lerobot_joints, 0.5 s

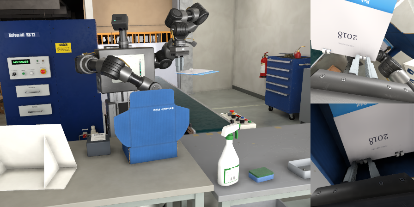R joints 93 -11 -123 84 -55 12 11, 451 40 85, -9 1 -100, -8 -100 0, 32. L joints 143 25 -117 111 -71 43 17, 452 199 462, 0 0 -100, 42 -91 0, 18. Torso joints 704. Base. Camera 1788 -453 626, -91 34 -23, 36 93 -3
{"right_j1.pos": 93.3, "right_j2.pos": -11.0, "right_j3.pos": -123.2, "right_j4.pos": 84.0, "right_j5.pos": -55.4, "right_j6.pos": 11.5, "right_j7.pos": 11.0, "right_grip.pos": 29, "left_j1.pos": 142.6, "left_j2.pos": 25.5, "left_j3.pos": -117.0, "left_j4.pos": 111.4, "left_j5.pos": -71.3, "left_j6.pos": 42.7, "left_j7.pos": 16.5, "left_grip.pos": 16, "t1.pos": 703.6, "forward.pos": 0.0, "left.pos": 0.0, "turn_left.pos": 0.0}

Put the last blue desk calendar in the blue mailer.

{"right_j1.pos": 104.8, "right_j2.pos": -6.8, "right_j3.pos": -115.6, "right_j4.pos": 97.2, "right_j5.pos": -60.9, "right_j6.pos": 11.6, "right_j7.pos": 18.5, "right_grip.pos": 39, "left_j1.pos": 142.6, "left_j2.pos": 25.3, "left_j3.pos": -117.0, "left_j4.pos": 111.3, "left_j5.pos": -71.4, "left_j6.pos": 42.7, "left_j7.pos": 16.5, "left_grip.pos": 0, "t1.pos": 703.5, "forward.pos": 0.1, "left.pos": 0.0, "turn_left.pos": 0.0}
